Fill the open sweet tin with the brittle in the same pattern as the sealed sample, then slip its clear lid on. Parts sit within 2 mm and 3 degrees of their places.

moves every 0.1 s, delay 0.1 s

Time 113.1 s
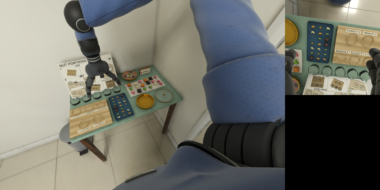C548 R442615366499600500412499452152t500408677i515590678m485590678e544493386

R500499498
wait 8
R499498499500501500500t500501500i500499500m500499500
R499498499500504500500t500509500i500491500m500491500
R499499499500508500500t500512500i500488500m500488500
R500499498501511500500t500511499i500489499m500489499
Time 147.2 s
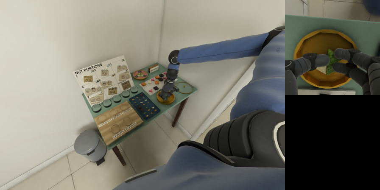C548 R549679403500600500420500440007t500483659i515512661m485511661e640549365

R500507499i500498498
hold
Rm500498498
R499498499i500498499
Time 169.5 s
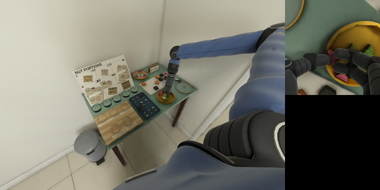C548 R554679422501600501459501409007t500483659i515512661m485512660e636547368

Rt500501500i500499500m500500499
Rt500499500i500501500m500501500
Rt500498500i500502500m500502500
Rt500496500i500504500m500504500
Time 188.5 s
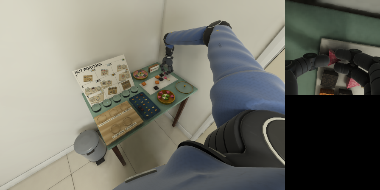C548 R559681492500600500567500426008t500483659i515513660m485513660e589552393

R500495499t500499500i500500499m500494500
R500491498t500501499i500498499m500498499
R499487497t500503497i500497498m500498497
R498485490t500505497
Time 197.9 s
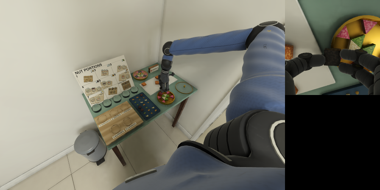C548 R542674424499600500518500402026t500474659i515524660m485523660e628548374

R510506489e507503494
R504504494e502504498
R502502497499500499500
hold
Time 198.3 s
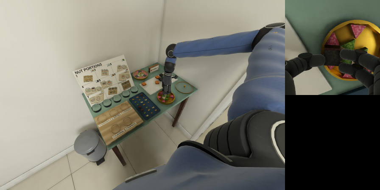C548 R546676420500600500511500401026t500474659i515523660m485523660e633548371

R500498499500500500500
hold
hold
R500499499
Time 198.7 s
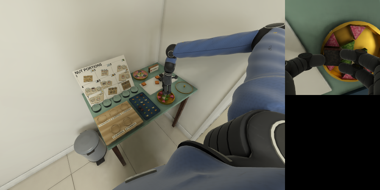C548 R546676420500600500511500401026t500474659i515523660m485523660e633548371

R500501500500501499500
R500504500
R500505499
R500505499
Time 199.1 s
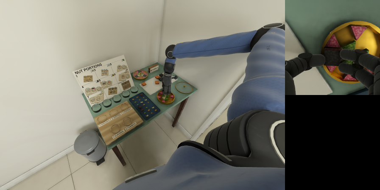C548 R547678421501600500510500401026t500474659i515523660m485523660e632549371

R500503498
R500501498
hold
hold
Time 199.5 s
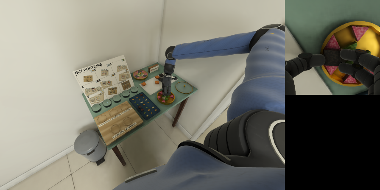C548 R547680421501600500510500401026t500474659i515523660m485523660e632549371

R499498499
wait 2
Rt500505498i500496499m500496499
Rt500501500i500499500m500499500
Rt500498500i500502500m500502500
Rt500497500i500503500m500503500
hold
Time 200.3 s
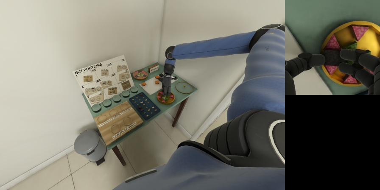C548 R547680421501600500510500401027t500474659i515524660m485523661e632549372

hold
hold
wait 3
R500494499
R500490499
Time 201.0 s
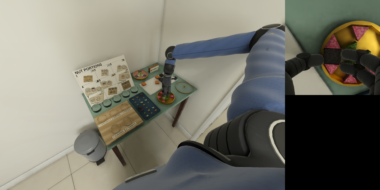C548 R547679421501600500510500401032t500472659i515526660m485526661e632549372

R500490498500501500500
R500492498500504501500
R503492498501511503500
R506491497502520506500
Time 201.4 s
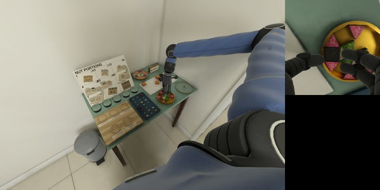C548 R547676421500600500506500400032t500471659i515526660m485526661e633549371

R509492495504530509500
R511493493506538511500e538507464
R512495492507541511500
R511496493509541510500
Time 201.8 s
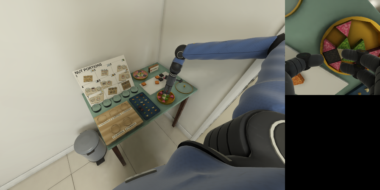C548 R551673419489599509460504408032t500471659i515526660m485526661e645551360

R511498493509537508500
R510500493508528506500
R508501495505518504500
R505501497503509502500
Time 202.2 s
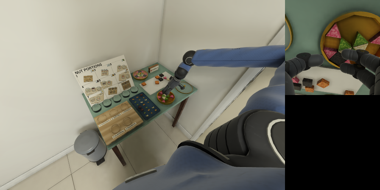C548 R555673418487595527422507438032t500471659i515526660m485526661e656555348

R503501497
R501501498
hold
hold
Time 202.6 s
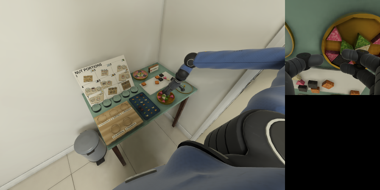C548 R557674417487595529419507442032t500471659i515526660m485526661e658555346

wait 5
R506498500
R513499501
R518502501
R517506501
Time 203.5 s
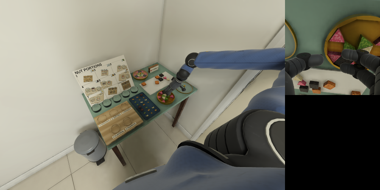C548 R559674418487595529419507442032t500471659i515526660m485526661e660556344

R512508500
R505507500
R501506499
R500505499
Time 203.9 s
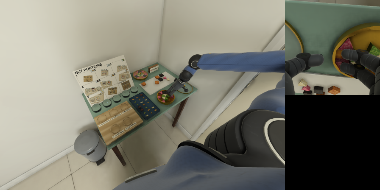C548 R564678419487595529419507442032t500471659i515526660m485526661e662557341

R499502498
R499500497
R498500496m500500499
R498500496i500502501
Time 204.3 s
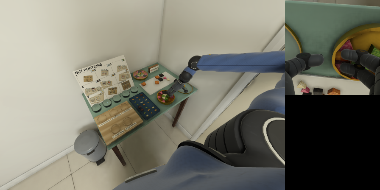C548 R564679418487595529419507442031t500471659i515525659m485526661e662557341

R498499496t500501500i500503502
R498499497i500504502
R497499497i500505503
R497499496
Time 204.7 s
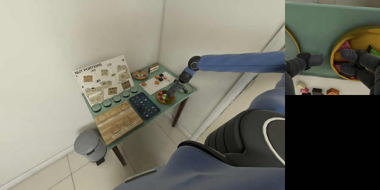C548 R563679418487595529419507442031t500472659i515524659m485526660e662557341

R498500496i500505503
R498499496i500505503
R499496497i500506503
R499493498
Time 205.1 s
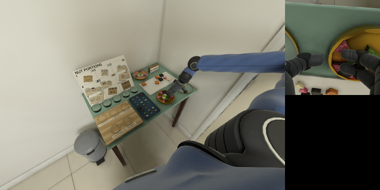C548 R563679417487595529419507442031t500472659i515525659m485526660e661557341

R498490499i500504502
R495487500i500499500
R490488501i500497499
R487490502i500497498
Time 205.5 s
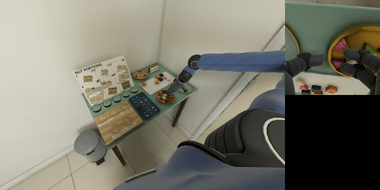C548 R562676417487595529419507442033t500472659i515530662m485526660e662556341

R488494502
R492497501i500499499
hold
R499499499
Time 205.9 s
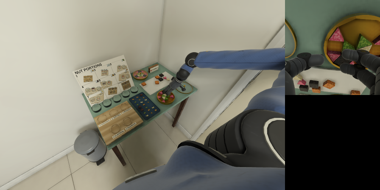C548 R558674418487595529419507442032t500472659i515527660m485526660e659556344

hold
hold
R506498499
R513499500
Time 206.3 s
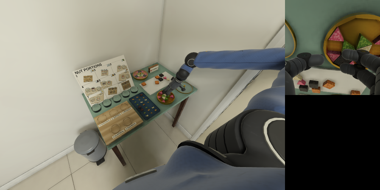C548 R557674418487595529419507442032t500472659i515527660m485526660e659556345

R517503500
R517507500
R511508500
R505507500
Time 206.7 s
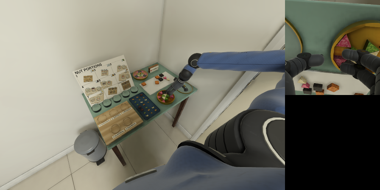C548 R564676418487595529419507442032t500472659i515527660m485526660e662557341

R500506499
R499505498
R499502498
R499500497i500500501
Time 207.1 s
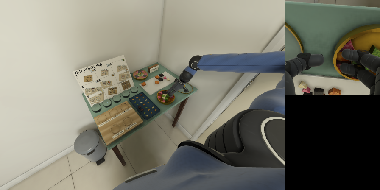C548 R565679419487595529419507442031t500472659i515526659m485526660e662557340

R498500497
R498500497
R498500497i500502502
R497499497
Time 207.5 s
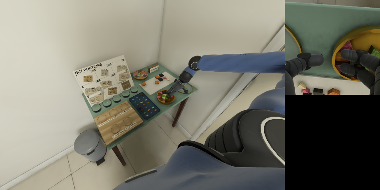C548 R564679418487595529419506442030t500472659i515524659m485526660e662557341

R497499497i500504503
R497499497i500505503
R497499497
R497499497i500505503
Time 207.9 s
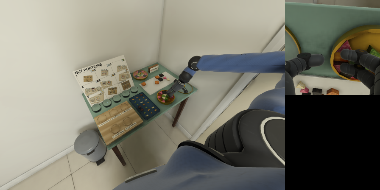C548 R563679417487595529419507442030t500473659i515524659m485526660e662557341

R498497497i500506503
R499493498
R498489499
R495487499i500501500
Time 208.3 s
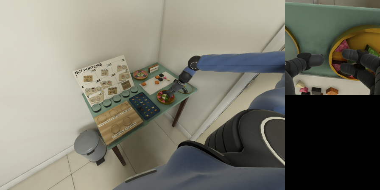C548 R563678417487595529419507442032t500473659i515529661m485526660e662557341

R490488500i500497499e496496507
R487491501i500497498e492495511
R488494501
R492498500
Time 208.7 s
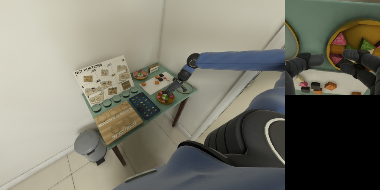C548 R559674418487595529419507442032t500472659i515528661m485526660e660556343

Ri500499500
R499498499
hold
hold
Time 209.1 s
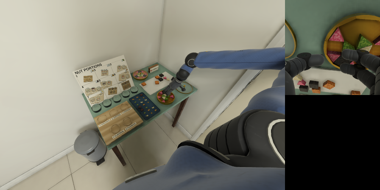C548 R558674418487595529419507442032t500472659i515527660m485526660e659555345

R505499499
R512499500
R517503500
R517507500
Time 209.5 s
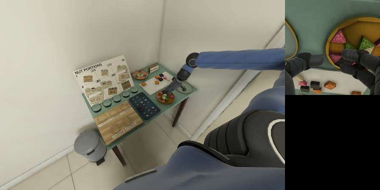C548 R561674418487595529419507442031t500472659i515526660m485526660e661556341

R511508499
R505506499
R501505499
R499505499
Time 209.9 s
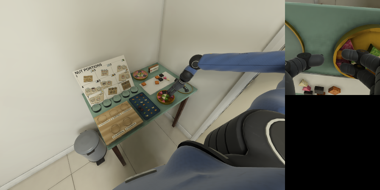C548 R565678418487595529419507442031t500472659i515526660m485526660e662556340

hold
R498500497
R498499497i500501501
R497499497i500502501
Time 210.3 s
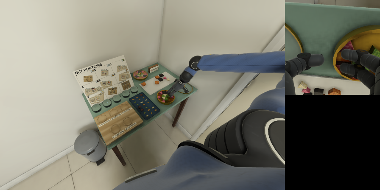C548 R565679418487595529419507442031t500472659i515525659m485526660e662557341

R497499497
R497499497
R497499497i500503502
R497499498
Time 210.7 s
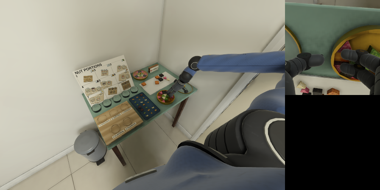C548 R564679418487595529419507442030t500473659i515525659m485526660e662557341

R497499498i500504502
R497499498
R498496498i500504502
R498492498
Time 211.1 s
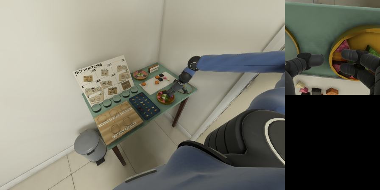C548 R563679417487595529419507442031t500473659i515526659m485526660e661557342

R494487499
R489483501i500499499
R487487501i500498499
R488494501
